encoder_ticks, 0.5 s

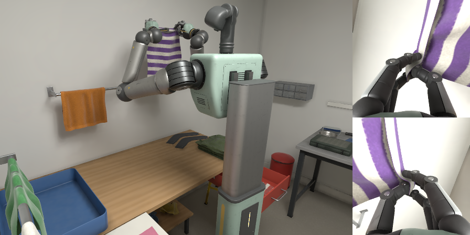R joints 63 -21 -30 125 85 -60 -74, 576 -65 1696, 95 10 30, -30 -4 95, 0, tips 0 -2 143, 23 -9 142, 0 11 149, -23 -12 140. L joints 65 24 -11 128 -56 -60 85, 596 128 1696, 90 -30 31, 29 -9 -95, 0, tips 0 -2 141, 23 12 141, 0 -13 151, -23 10 140. Torso joints 935. Base. Camera -689 721 1550, 81 -50 -30, -52 -85 1
2759,1804,1707,3471,3016,1363,1207,0,0,-2,143,23,-9,142,0,11,149,-23,-12,140,2792,2324,1923,3503,1411,1370,3014,0,0,-2,141,23,12,141,0,-13,151,-23,10,140,935,0,0,2048

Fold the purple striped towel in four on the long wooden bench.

2759,1804,1708,3471,3016,1362,1206,0,0,22,127,23,-14,138,0,-13,138,-23,-12,140,2792,2325,1923,3503,1410,1370,3014,0,0,-20,128,23,14,139,0,14,138,-23,10,140,935,0,0,2048
